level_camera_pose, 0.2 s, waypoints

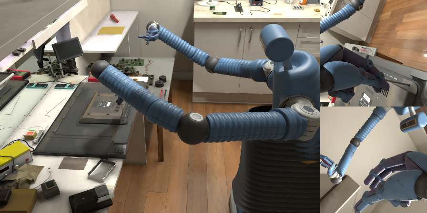R -120 651 1883, -61 -14 -78, 79 0 -61, 34, tips 15 17 144, 24 66 142, 7 66 142, -8 32 70. L -225 782 1342, -14 98 11, -58 1 -81, 0, tips 16 -48 143, 24 -38 141, 6 -46 142, -9 -36 58. Camera 952, -1 52 85, 100 3 0
R470663721439486422579500439034t500500500i500500500m500500500r500500500 L444695585486598511442501419000t500500500i500500500m500500500r500500500

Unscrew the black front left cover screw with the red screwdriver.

L444696585486599511442501419000t502473491i494512493m498520489r500500501
